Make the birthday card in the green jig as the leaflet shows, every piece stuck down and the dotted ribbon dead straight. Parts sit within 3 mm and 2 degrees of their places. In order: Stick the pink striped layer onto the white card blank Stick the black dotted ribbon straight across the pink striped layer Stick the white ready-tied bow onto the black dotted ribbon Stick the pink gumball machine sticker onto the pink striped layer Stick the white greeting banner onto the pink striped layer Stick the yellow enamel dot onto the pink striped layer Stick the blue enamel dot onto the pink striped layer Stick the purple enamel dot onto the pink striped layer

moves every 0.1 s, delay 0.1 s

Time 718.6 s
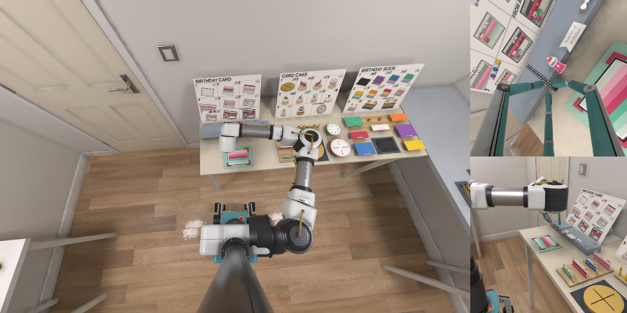C569 R482726371495582557506557418022t500482699i515508699m484509699e574654325

R498503500
R499502499
hold
hold
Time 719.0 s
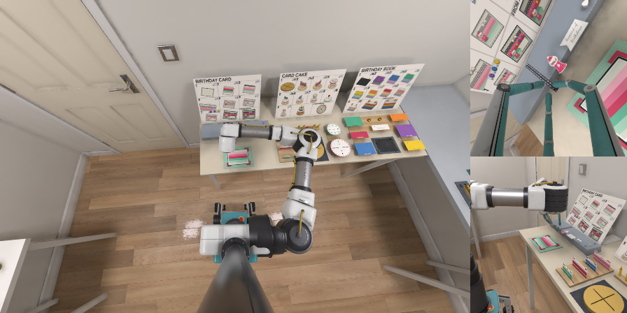C569 R482727371495582557506557418022t500482699i515508699m484509699e574655325

hold
R499503499
R499507499
R499513499
R499515499
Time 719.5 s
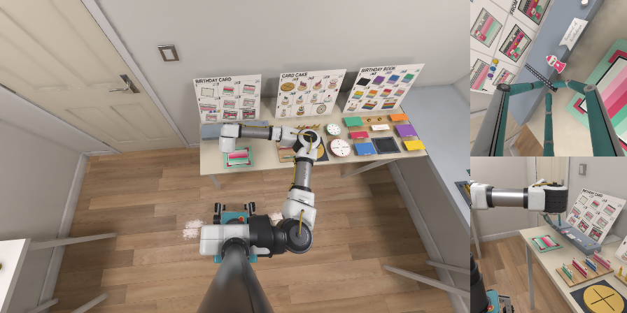C569 R482729371495582557506557418022t500482699i515508699m484509699e574656325

R499514499
R499511499
hold
hold
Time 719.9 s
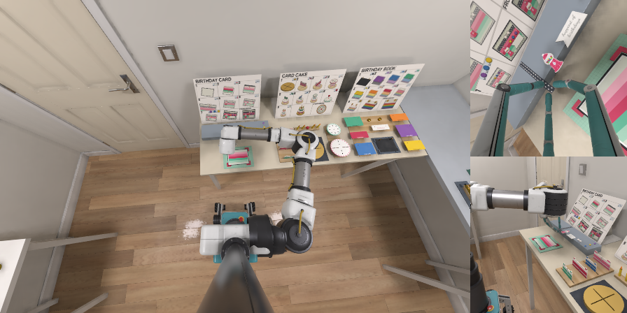C569 R482733371495582557506557418022t500482699i515508699m484509699e573659325

hold
Rt500502500i498499500m502499500
Rt500504500i497498500m504498500
Ri497498500m504498500
Rt500504500i497498500m504498500
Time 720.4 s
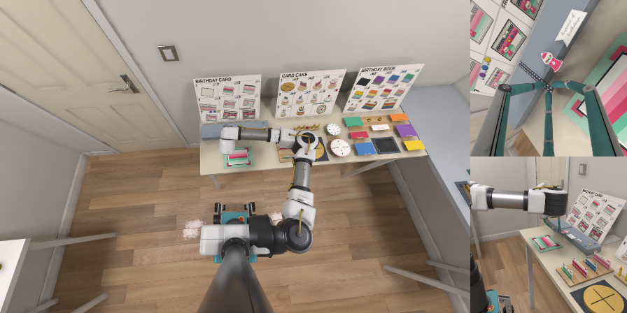C569 R482734371495582557506557418015t500486699i512507699m488507699e573659325

Rt500504500i497498500m504498500
Ri497498500m504498500
Rt500504500i496498500m504498500
Rt500504500m504497500
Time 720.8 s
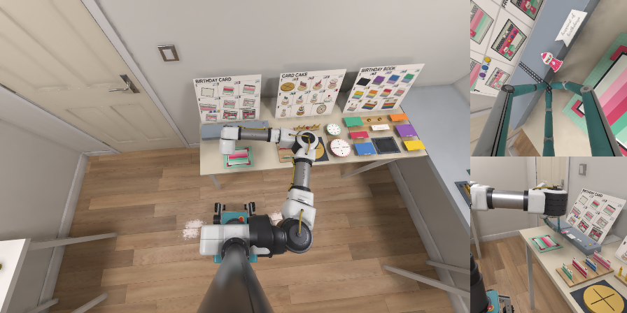C569 R482734371495582557506557418006t500490699i509505699m492505699e573659325

R500498499t500504500i496498500m504497500
Rt500499500i496498500m504497500
Ri496498500
R499498499t500502499i499499499m502499499
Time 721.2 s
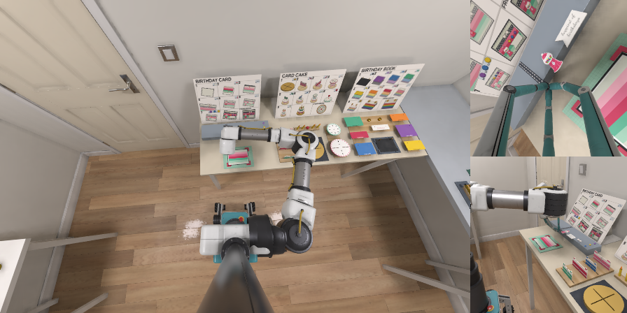C569 R482733371495582557506557418002t500490699i506503700m495503700e574659325

Rt500505499i497499498m504498498
R499497499
hold
hold
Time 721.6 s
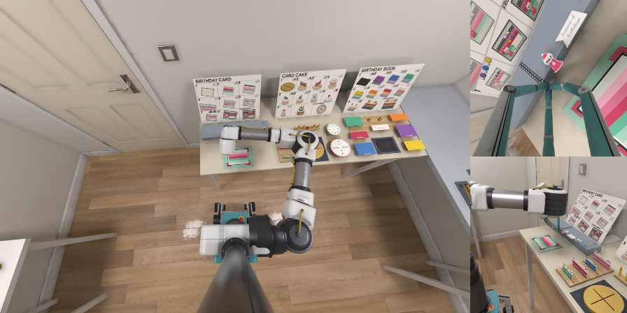C569 R482733371495582557506557418001t500492699i506504699m495503700e574658325

R499498499
R499498499
hold
R499497499
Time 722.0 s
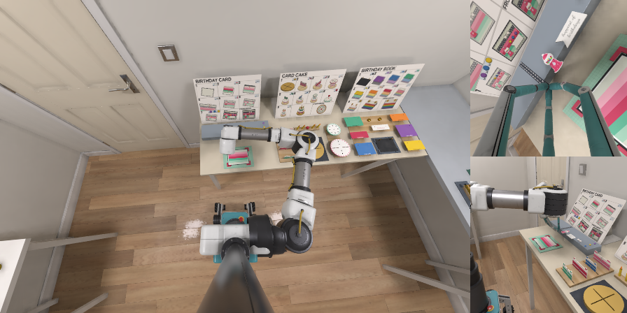C569 R482733371495582557506557418001t500492699i506504699m495503700e574658325

hold
hold
R499497499
R499495500
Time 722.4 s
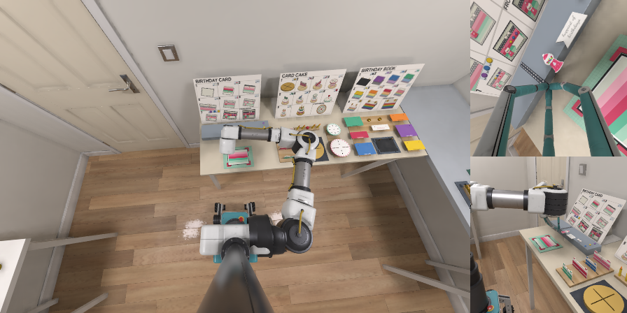C569 R482732371495582557506557418001t500492699i506504699m495503700e574658325

R499491502
R498484506497499499500
R498478510495500499500
R498474514491500499500
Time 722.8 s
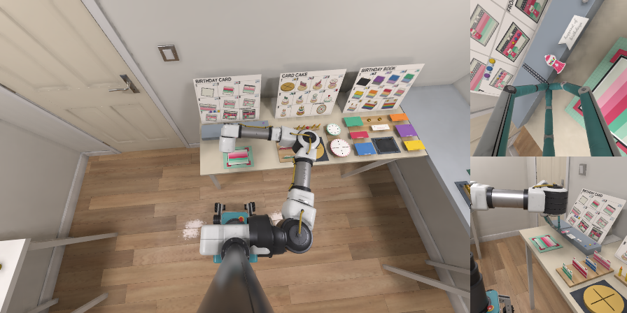C569 R482728373495583555507555417001t500492699i506504699m495503700e573656325

R498474516488500499500
R498473518486500499500
R497472521484500498500
R496472522484500498500
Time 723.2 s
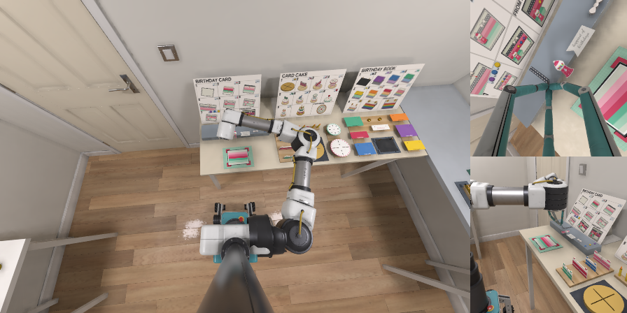C569 R482721378497590542508543410001t500492699i506504699m495503700e571652326

R496473523484500499500
R497473522485500499500
R497475521486500499500
R497478521487500499500
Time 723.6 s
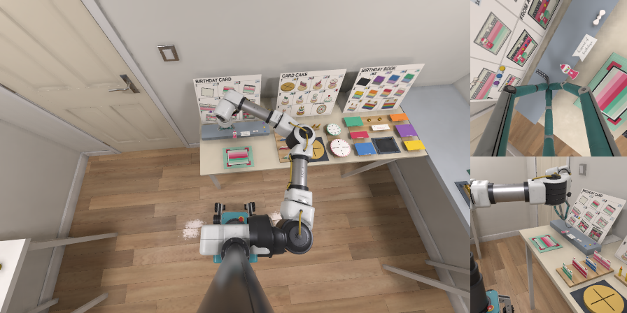C569 R481713384498597526508526404001t500492699i506504699m495503700e563649328

R497479520488500499500
R497483517490500499500
R497487512493500499500
R498491507496500500500
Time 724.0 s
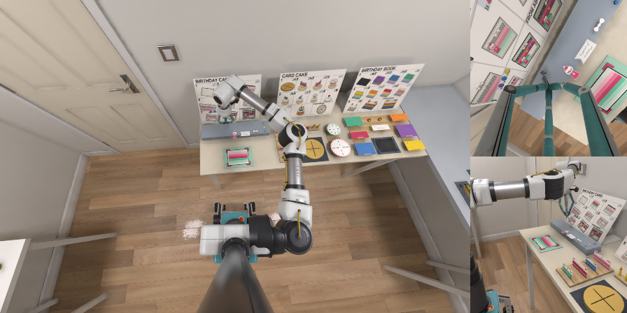C569 R481708389499599513508514401001t500492699i506504699m495503700e554646329

hold
hold
R499499499
hold
